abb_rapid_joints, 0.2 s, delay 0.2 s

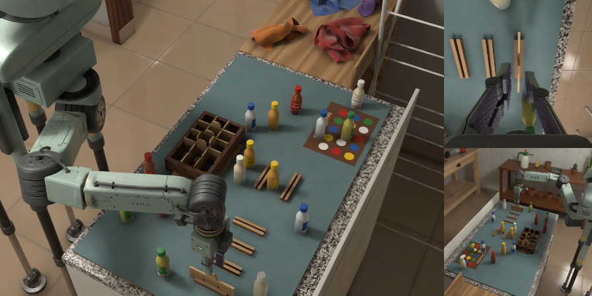R joints 67 112 -87 87 112 -93 22, 735 -192 117, 1 0 -100, 0 -100 0, 20. Torso joints 614. Base. Camera 1096 -781 1273, -33 58 -74, 87 49 0
MoveAbsJ [67.1,111.9,-87.2,87.4,111.7,-93.2,21.7], vmax, fine, tool0;
g_MoveTo 20.0;
Set_torso [613.5];
Set_base [0.0,0.0,0.0];

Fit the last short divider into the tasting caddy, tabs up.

MoveAbsJ [67.5,109.6,-89.8,89.9,109.6,-89.9,22.6], vmax, fine, tool0;
Set_torso [614.4];
Set_base [-0.1,0.0,0.0];
